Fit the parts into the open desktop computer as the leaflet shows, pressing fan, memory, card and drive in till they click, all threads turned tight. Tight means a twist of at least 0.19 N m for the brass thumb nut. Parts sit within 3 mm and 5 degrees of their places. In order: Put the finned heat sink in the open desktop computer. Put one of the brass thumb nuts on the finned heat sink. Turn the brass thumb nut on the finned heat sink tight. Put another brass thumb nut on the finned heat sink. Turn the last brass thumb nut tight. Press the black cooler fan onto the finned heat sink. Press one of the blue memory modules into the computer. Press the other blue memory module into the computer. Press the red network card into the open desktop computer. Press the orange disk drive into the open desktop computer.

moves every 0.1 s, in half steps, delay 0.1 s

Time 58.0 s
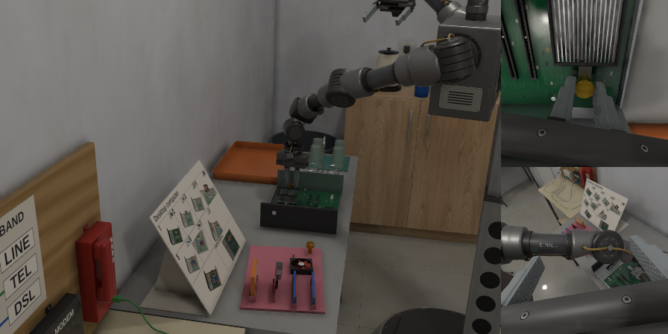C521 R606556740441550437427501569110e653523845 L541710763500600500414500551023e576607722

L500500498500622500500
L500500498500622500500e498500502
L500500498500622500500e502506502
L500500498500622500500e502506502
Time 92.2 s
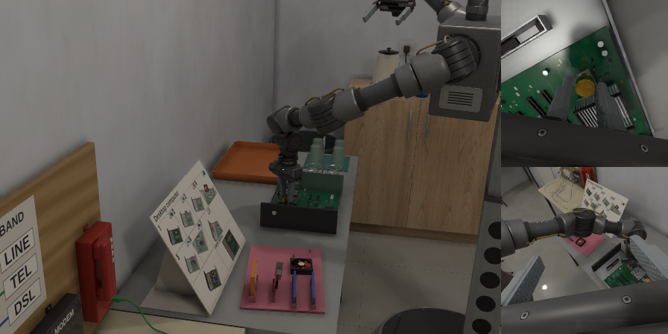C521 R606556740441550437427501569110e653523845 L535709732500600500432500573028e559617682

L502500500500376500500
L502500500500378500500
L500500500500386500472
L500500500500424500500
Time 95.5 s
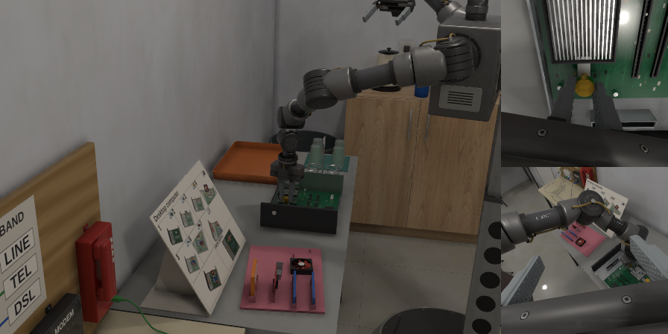C521 R606556740441550437427501569110e653523845 L534709732499600500589501454023e554600689

hold
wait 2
L502500500500500500510
L502500500500500500508
hold
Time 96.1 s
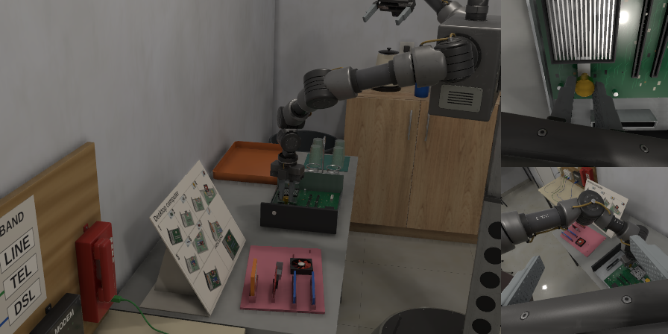C521 R606556740441550437427501569110e653523845 L534709732499600500589501454023e554600689

hold
hold
L498498500
hold
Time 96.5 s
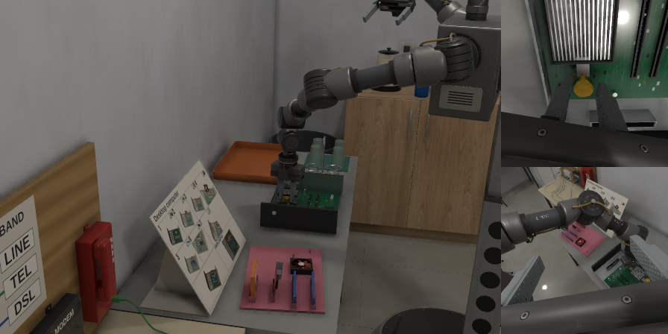C521 R606556740441550437427501569110e653523845 L535709732499600500589501454031e554600689

hold
hold
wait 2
L502486500500500498500
L502468498
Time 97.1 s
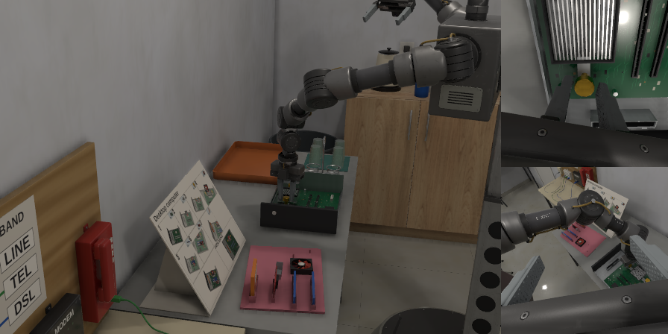C521 R606556740441550437427501569110e653523845 L535709732499600500589501454031e554600689

L503450490502498500500
L504442476502492502508
L507444446501476506500
L509454418503458512516
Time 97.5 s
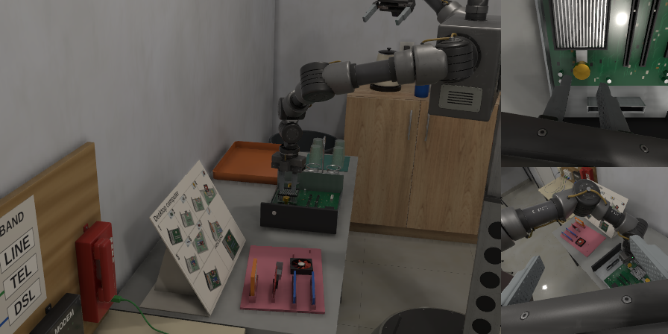C521 R606556740441550437427501569110e653523845 L535699729499600501591502458039e551594683

L511466399506444519500
L509476390510438523509
L510484386514434527500
L510488384518434528510
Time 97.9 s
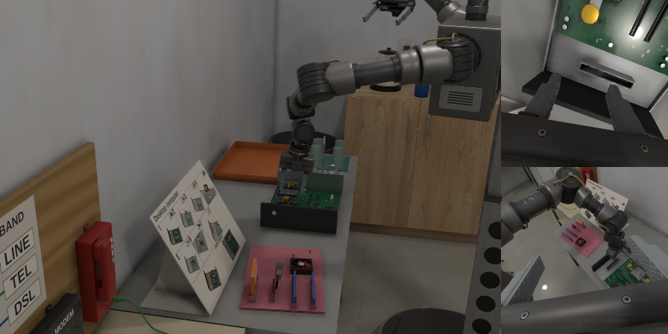C521 R606556740441550437427501569110e653523845 L537692709484599502599516495058e547589660

L512492387520434526500
L512494387522436522510
L514498387523436516500e535504377
L512498383525436510504e547496376
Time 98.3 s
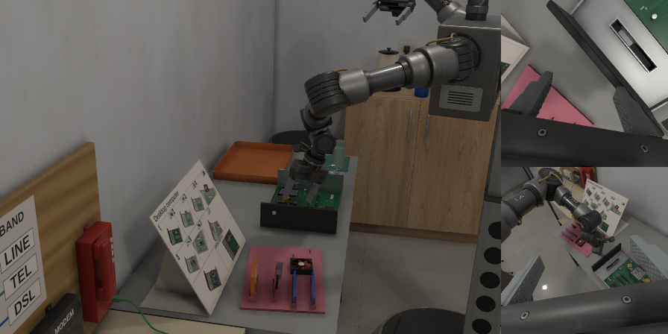C521 R606556740441550437427501569110e653523845 L540691686466594505586530541078e551591635

L514502383524436504500e555496374
L516504383522438498500e562492381
L518508385523438492500
L516510385521438492500
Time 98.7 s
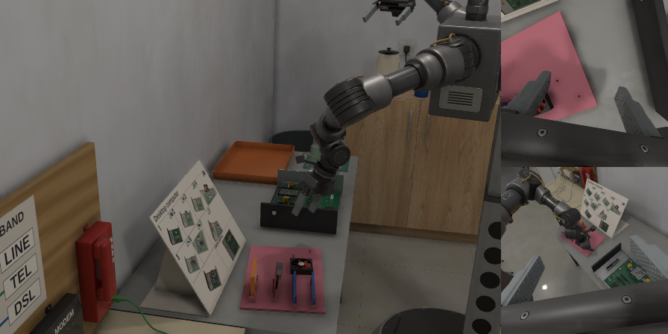C521 R606556740441550437427501569110e653524845 L543691663462592504558521578082e562590610

L512516383521438492500
L510522386521440494500
L503530400518448498500
L497538417514458501500
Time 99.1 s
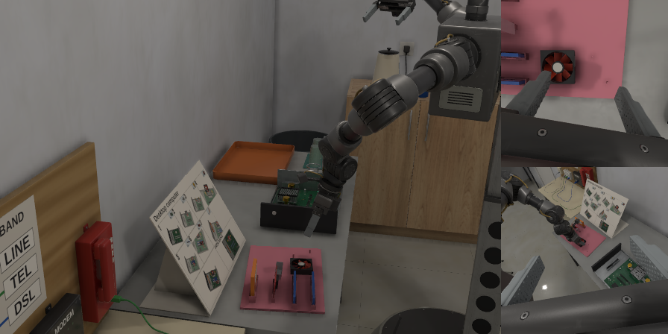C521 R606556740441550437427501569110e653523845 L546695640466594502521506598082e576587592

L491542445510474503500
L489542469506488503500
L489534489
L492524497500498500500
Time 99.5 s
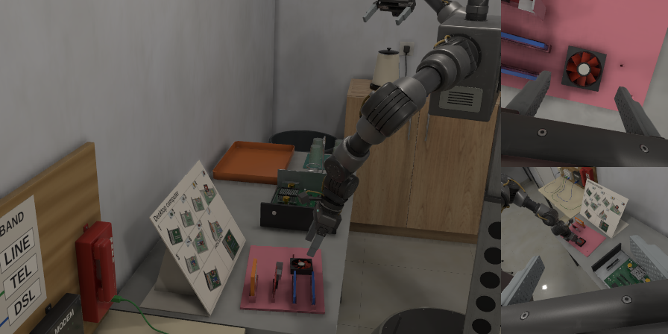C521 R606556740441550437427501569110e653523845 L544703630464593502505500600082e581588588

L496512502
L498506502
L498502500
hold
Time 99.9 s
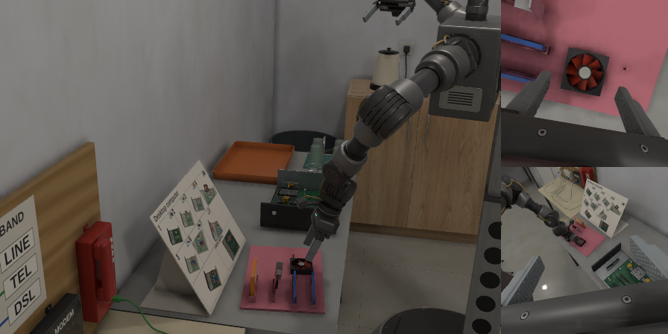C521 R606556740441550437427501569110e653523845 L543706630464593502504500600082e580590590

L500500500
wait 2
L496508502
L492518501
L488530501
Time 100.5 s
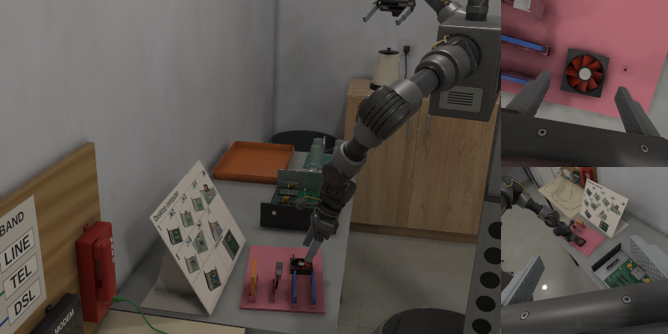C521 R606556740441550437427501569110e653523845 L542707630464593501504500600082e580591590

L486536501e480518524
L486536501
L486530503
L494522501
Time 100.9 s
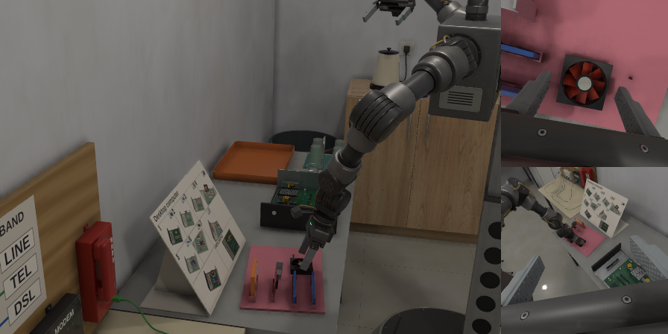C521 R606556740441550437428501569110e653523845 L540714630464593502504500600082e576594594

L496512500
L498504500
hold
hold
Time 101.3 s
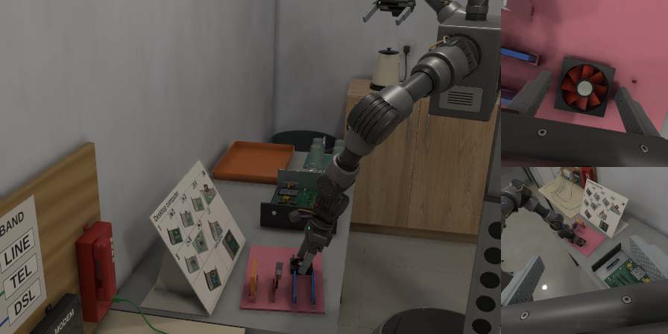C521 R606556740441550437427501569110e653523845 L539716630464593501504500600082e575597596

L500500500500502500460
L500500500500502500460
L500500500500500500460
L502500500500500500460
L500500500500500500490
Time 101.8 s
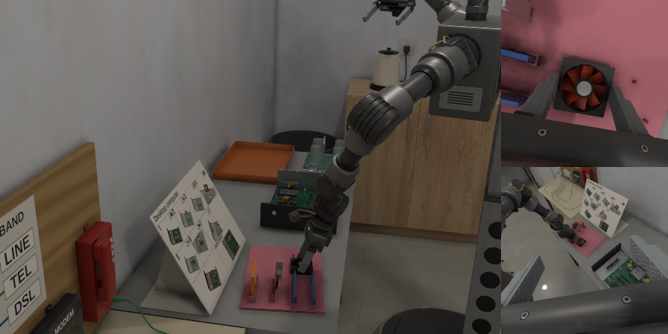C521 R606556740441550437427501569110e653523845 L539716630464593502505500600063e575597596

L500500500500500500490
L500500500500500500490
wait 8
L500482502
L500462504
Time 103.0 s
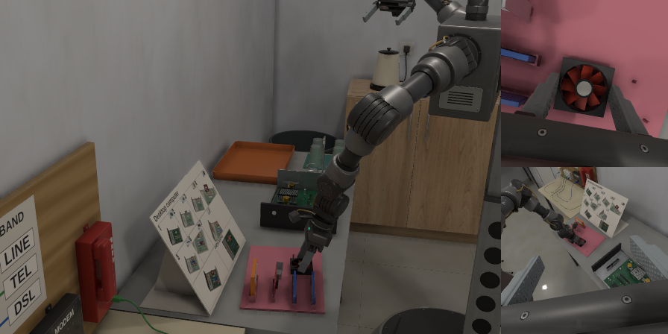C521 R606556740441550437427501569110e653523845 L539716630464593502505500600063e575597596

L499438516
L501426530
L501426556500502500500
L500434574500504500500
